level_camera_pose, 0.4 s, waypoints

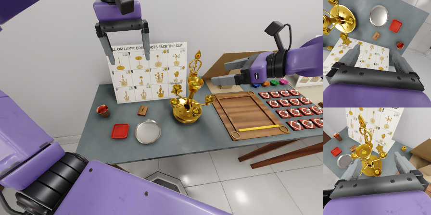R 221 231 339, -58 58 57, 66 -8 75, 94. L -96 162 324, 0 100 0, -97 0 -24, 94. Base. Head 18 52. Camera 496, 0 79 62, 100 0 0
R555558335442558557566492575094 L476541331500600500403500476094 B500500500 E500500

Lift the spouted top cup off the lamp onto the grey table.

R551559327432560541552500585094 E501499
